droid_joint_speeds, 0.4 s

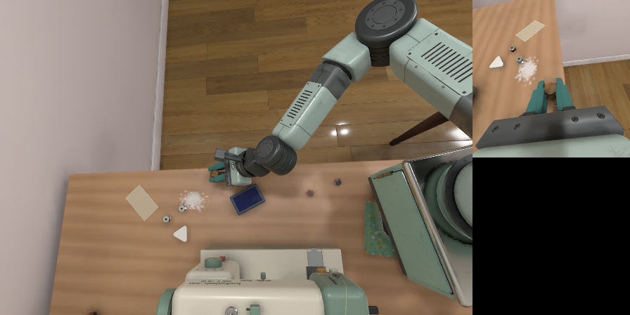R joints 85 103 66 119 19 -48 70, 496 -229 46, 75 -9 -65, -12 -99 0, 22. Camera 386 -92 710, 6 -25 -97, -97 22 -11

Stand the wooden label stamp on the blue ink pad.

[0.00, -0.17, 0.10, 0.11, 0.17, -0.05, 0.02, 1.00]
